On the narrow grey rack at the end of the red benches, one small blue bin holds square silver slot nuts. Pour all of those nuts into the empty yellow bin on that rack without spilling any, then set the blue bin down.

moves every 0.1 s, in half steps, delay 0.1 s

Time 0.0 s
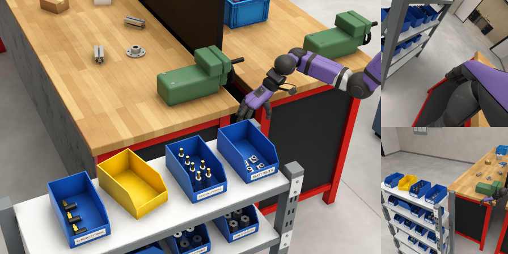C538 R565814658500600500412500452093t515490622i521603619m504605623r487605619l472601598e654770656

hold
Rt500498500i500502499
Rt500491498i500510495m500506497r500503499
Rt499482493i500518490m500513492r500506497l499506496
Rt499478487i500521484m500519487r500519488l499511492
Rt501482485i500517485m500518486r500520485l498517485
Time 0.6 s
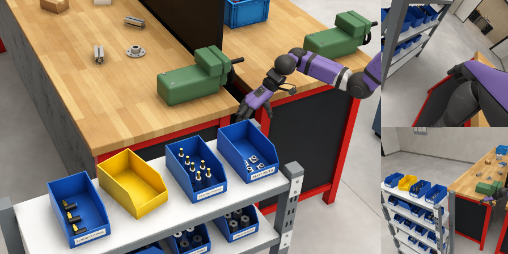C538 R565814658500600500412500452093t514477618i521617612m504614618r487610617l471605596e654770656

Rt499491490i500508491m500511490r500516487l498515485
Rt501497495i500504495m500508492r500507493
Rt500499498r500506494l499504494
Rl499503495
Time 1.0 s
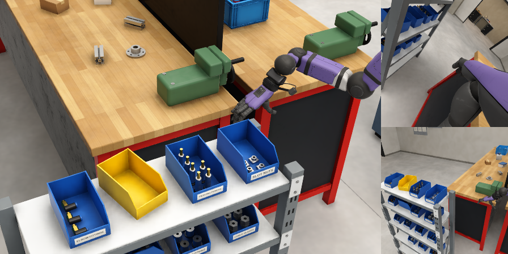C538 R565814658500600500412500452093t514464606i521630600m504630604r487629603l469621580e654770656

R500496500
R500486500e500486500
R500472500e500470500
R500460500e500460500
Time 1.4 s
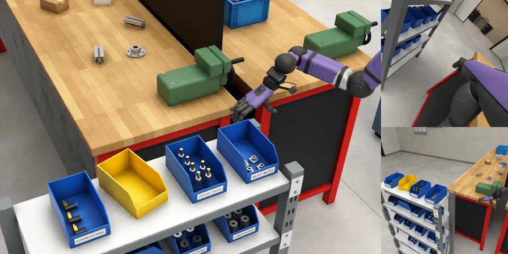C538 R565812658500600500412500452093t515463605i521630599m504632603r487633599l468624577e653769657

R500452500e498456502
R500448500e495454503
R500454500e498456502
R500458500e500458500
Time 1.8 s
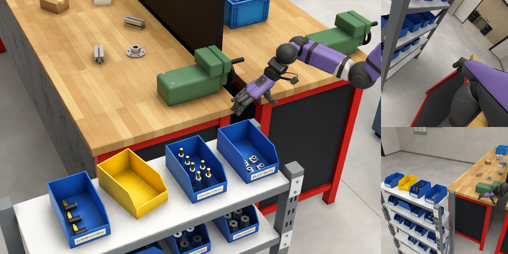C538 R565801658500600500412500452093t515463605i521630599m504632603r487633599l468624576e653760657

R500458500e500458500
R500458500e500458500
R500460500e500458500
R500460500e500458500
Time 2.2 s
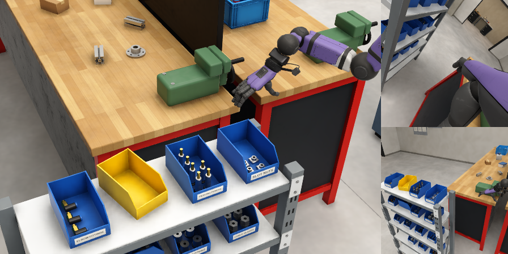C538 R565792658500600500412500452093t515463605i521630599m504632603r487633599l468624576e653751657

R500460500e500458500
R500458500e500458500
R500460500e500458500
R500468500e505460497
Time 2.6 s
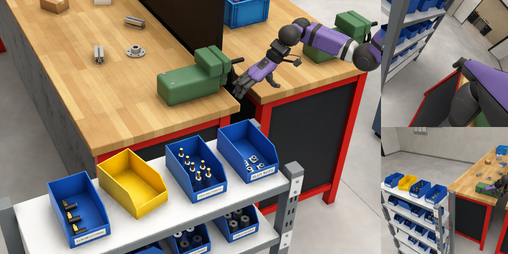C538 R565783658500600500412500452093t515463605i521630599m504632603r487633599l468624576e653742657

R500480500e505472497
hold
hold
hold
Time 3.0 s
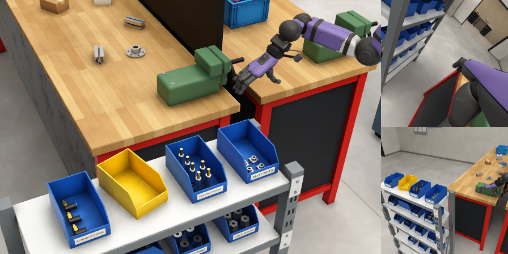C538 R565780658500600500412500452093t515463605i521630599m504632603r487633599l468624576e654736656

hold
hold
R493496484502498502500t500507504i500494506m500493506r500493507l502495507
R487490463505496507500t500509509i500488511m500488511r500487511l503491512
R478482435508494512500t501513509i500488510m500489510r500487511l503490511
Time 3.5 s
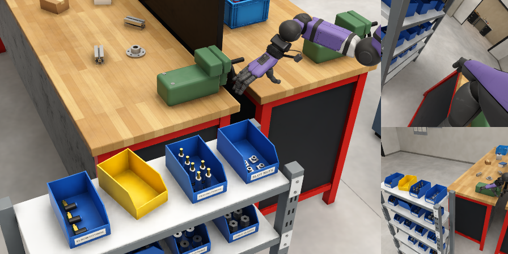C538 R564779657500600501412500452093t514465606i521629600m504630604r487631601l468623578e654736656

R473474419509494516500t501509507i500498501m500499501r500495504l501496504
R470464409508494520500t501512507i500494503m500497501r500496503l501497503
R474458410506494520500t500500501i500496503m500496503
R476452412506496522500t500499499i500496503m500496504
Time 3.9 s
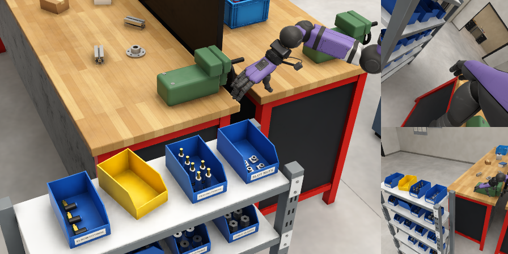C538 R558774641489599507415494448093t515478616i521619608m504622611r487620610l471615588e657739647

R477448416504498521500t499499499i500501500m500501500
R483444415503498519500t500512504i500494502m500497500
R485438420500498520500t500500499i500500501m500498501
R489436420499500518500t500503501i500498501m500497502
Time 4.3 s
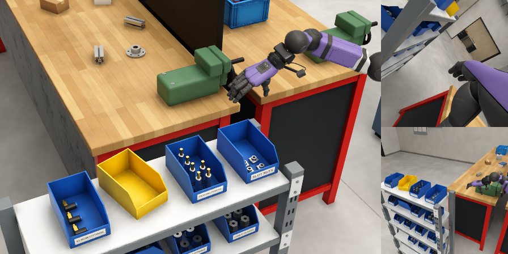C538 R553762623474596510418484446093t515481618i521615611m504619614r487618612l472613590e660741640

R490434423499502518500t500494497i500503499m500500501
R490432423497502516500
R494434426493502513500t500496498
R490434425490504510500
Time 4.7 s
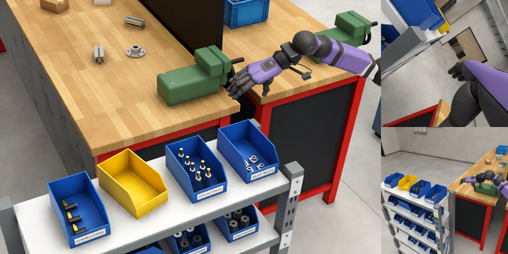C538 R550748606462592509420473446093t515480617i521615612m504617616r487618612l472613590e662741633

R491438419490504508500
R490446415489506502500
R488454412489506496500
R485466408488506490500
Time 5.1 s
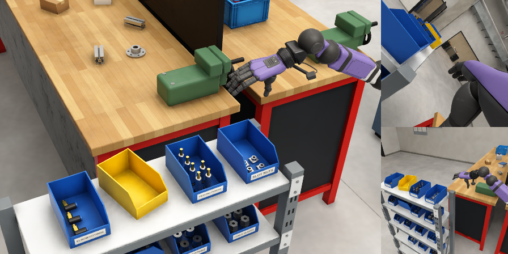C538 R548735588458591504420465451093t515478616i521616612m504617616r487618612l472613590e657739625

R484476403490506486500
R484486399494504480500
R486490400494502477500
R488490400497502471500
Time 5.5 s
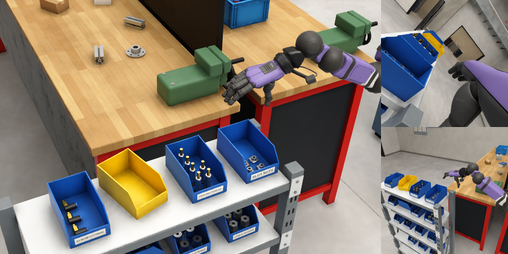C538 R544730567468595498415470456093t515478616i521616612m504617616r487618612l472613590e646731610

R493488399502502470500
R497482406504502470500
R505482422503500472500
R504482446504500478500
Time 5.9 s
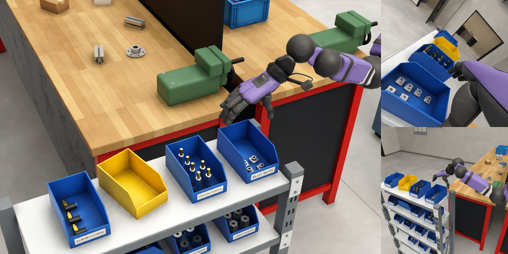C538 R543727545489599498410489457093t515478616i521616612m504617616r487618612l472613590e634713590

R504488470503500486500
R503494486501500494500
hold
hold
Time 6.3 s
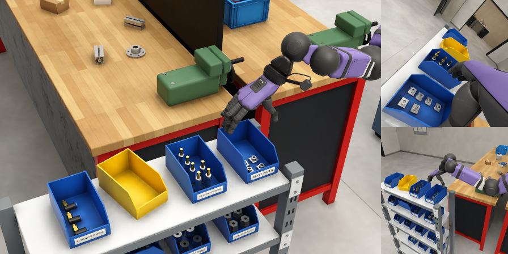C538 R545725537500600500410500457093t515478616i521616612m504617616r487618612l472613590e629702583

R500500502
hold
R498502500
R495514493500498500500
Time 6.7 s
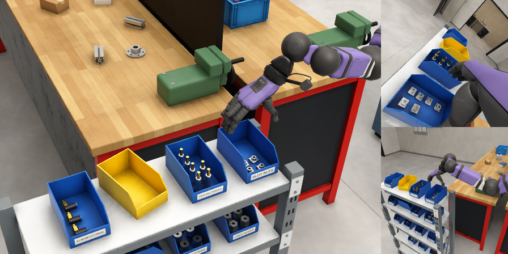C538 R545725537500600500410500457093t515478616i521616612m504617616r487618612l472613590e629702583

R492528488
R494542491500498500500
R497548495
R500548498
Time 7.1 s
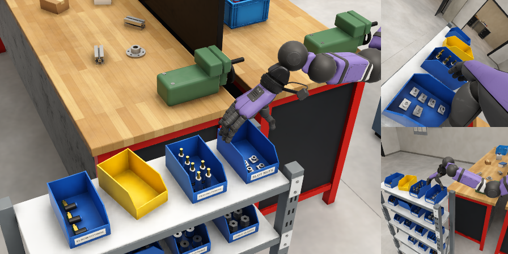C538 R543731535500600501410501456093t515478616i521616612m504617616r487618612l472613590e630705585

R502542498
R502532500
R500520500t500503501i500495503m500496503r500495503l500496503
R498510500t500512506i500487507m500488507r500488507l500489508
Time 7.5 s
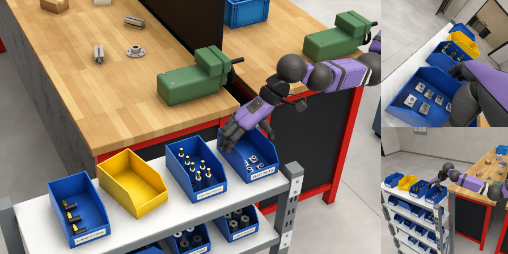C538 R543740535500600500410500456093t515478616i521616612m504617616r487617612l472613590e632711590

Ri500488507m500488507r500488507l500489508
Ri500489505m500488504r500488504l500490507
Rt500499499i500498501m500501499r500497501l500497502
R502502500t501508501i500495501m500500499r500501500
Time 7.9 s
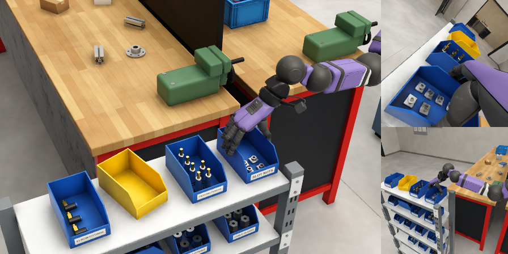C538 R543740535500600500410500456093t515485620i521605618m504603623r487605619l472600599e632712590

Rt502523503i499490502m500497500r500498501
Rt502533503i499484503m500491501r500494502
Rt502529503r500495502
Rt501534501i500477505m500489501l500494503
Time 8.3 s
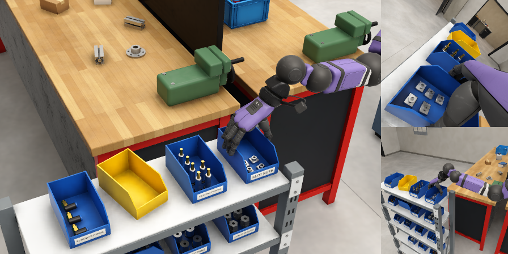C538 R543740535501600500410501456093t515490621i521603618m504601622r487606619l471601599e632712590

Rt501536501
Rr501493502l500499500
R500492498500500502500m500491501l500503498
R498478498
